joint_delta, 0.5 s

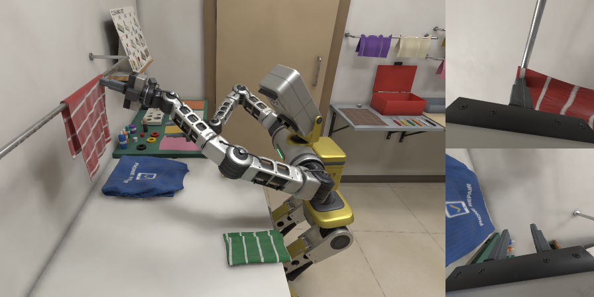R joints 124 53 -124 124 9 -62 15, 565 -206 988, 100 2 -4, 4 1 100, 44. L joints 110 4 -71 45 6 -38 -22, 723 52 1275, 95 -6 31, 31 -2 -95, 0. Torso joints 215. Base. Camera 443 964 1526, -9 -87 -48, -100 9 2

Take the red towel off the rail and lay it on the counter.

R474478510491459475528500 L475575507674491405510515 B500500500
